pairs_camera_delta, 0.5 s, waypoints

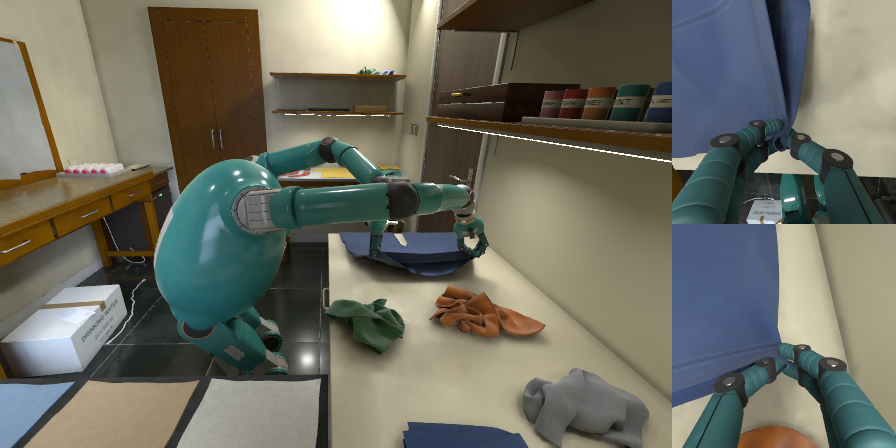R 468 94 1025, 42 75 51, 90 -28 -32, 0, tips 0 -6 146, 12 1 146, -12 4 146. L 131 92 1027, -2 85 53, -18 52 -84, 0, tips 0 5 146, 12 -8 146, -12 -7 148. Base. Camera 1347, 1 -93 -36

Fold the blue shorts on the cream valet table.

R: position x=+0 y=+39 z=-8 rotation rx=+4.5 ry=-1.5 rz=+0.1 grip=+1 thumb thumb_x=+0 thumb_y=+31 thumb_z=-20 index index_x=+0 index_y=-21 index_z=-13 middle middle_x=+0 middle_y=-21 middle_z=-13 | L: position x=-2 y=+40 z=-9 rotation rx=+6.4 ry=-1.2 rz=-0.5 thumb thumb_x=+0 thumb_y=-29 thumb_z=-20 index index_x=+0 index_y=+22 index_z=-11 middle middle_x=+0 middle_y=+26 middle_z=-14 | base forward=+0 left=+0 turn_left=+0.0
